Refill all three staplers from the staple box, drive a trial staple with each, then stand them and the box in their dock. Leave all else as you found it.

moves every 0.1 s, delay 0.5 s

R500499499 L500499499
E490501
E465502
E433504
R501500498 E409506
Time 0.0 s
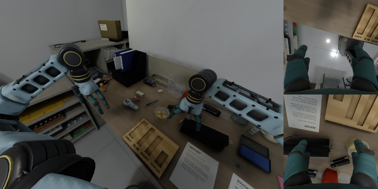C540 R552599321500600500413500550112t519434631i519566631m481566631r481434631e596553258 L444582330500600500587500450112t519566631i519434631m481434631r481566631e389560290 E530540

E403507
E418506
E449503
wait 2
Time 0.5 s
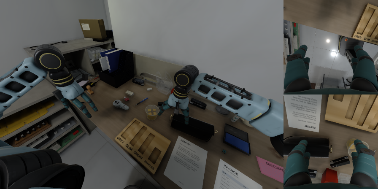C541 R530599330500600500404500529112t519434631i519566631m481566631r481434631e587553279 L423581315500600500596500471112t519566631i519434631m481434631r481566631e378560263 E517541

hold
hold
hold
hold
hold
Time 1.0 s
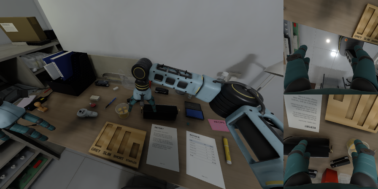C542 R501599334500600500400500501112t519434631i519566631m481566631r481434631e569552302 L402581290500600500600500500112t519566631i519434631m481434631r481566631e374560227 E500542

L502500499
L502501499500500499500
L502502500500500498500
L502503501500500497500e500507501
L502504502501500496500e501509503
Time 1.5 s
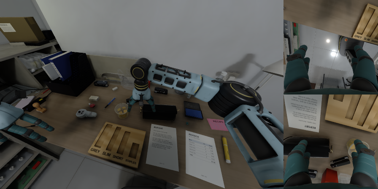C542 R500599334500600500400500500112t519434631i519566631m481566631r481434631e569552302 L402581290500600500600500500112t519566631i519434631m481434631r481566631e374560227 E500542

L503505504501500495500e501512504
L505507505501501494500e501513504
L507509506501501493500e502514506
L509510508501502493500e502516508
L512510510501503492500e503517513
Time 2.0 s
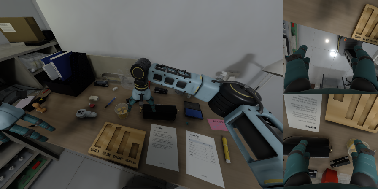C542 R500598334500600500400500500112t519434631i519566631m481566631r481434631e569552302 L402582290504600500600496500112t519566631i519434631m481434631r481566631e374561227 E500542

L515510513501504491500e503518515
L519509515501506491500e503518517
L522509516502507491500e505518521
L526508518502509492500e505516525
L529506519502510493500e506514528
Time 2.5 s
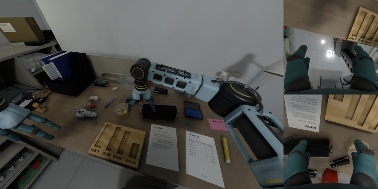C542 R500599334500600500400500500112t519434631i519566631m481566631r481434631e569552302 L406587294515599501599485497112t519566631i519434631m481434631r481566631e375568230 E500542

L532504520502512494500e507510532
L534502521502513495500e508507535
L535500521502513497500e508503536
L535498520503514499500e509499537
L534497518503514501500e509494536
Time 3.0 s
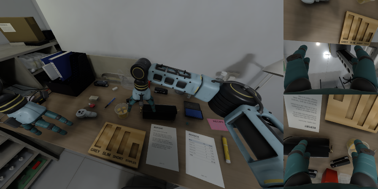C542 R500599334500600500400500500112t519434631i519566631m481566631r481434631e569552302 L416591302527596499595473485112t519566631i519434631m481434631r481566631e376575239 E500542

L532495516503514503500e509488535
L528495515503513505500e508483532
L524494514503511507500e508481529
L521494512503510508500e508479526
L517494511503509509500e507476523
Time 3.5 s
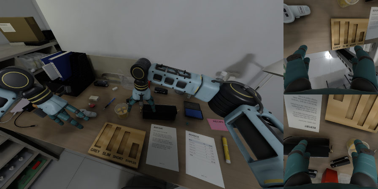C542 R500599334500600500400500500112t519434631i519566631m481566631r481434631e569552302 L431591311528596496589472464112t519566631i519434631m481434631r481566631e380576255 E500542

L513494509503508509500e506475519
L508494509503506509500e506476516
L505494507503505509500e505478512
L503495506503504508500e505480510
L502495505502503507500e504482508
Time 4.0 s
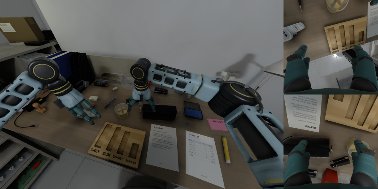C542 R500599334500600500400500500112t519434631i519566631m481566631r481434631e569552302 L440589317516599496585484449112t519566631i519434631m481434631r481566631e383567268 E500542

L500496504502502506500e503485506
L500496503502501505500e503489505
Le502494503
hold
hold
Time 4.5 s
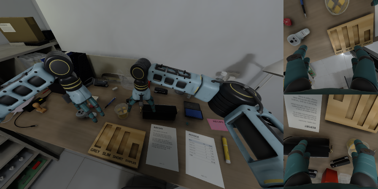C542 R500599334500600500400500500112t519434631i519566631m481566631r481434631e569552302 L441587321504600498582496443112t519566631i519434631m481434631r481566631e385558273 E500542

hold
hold
hold
L501499498
hold
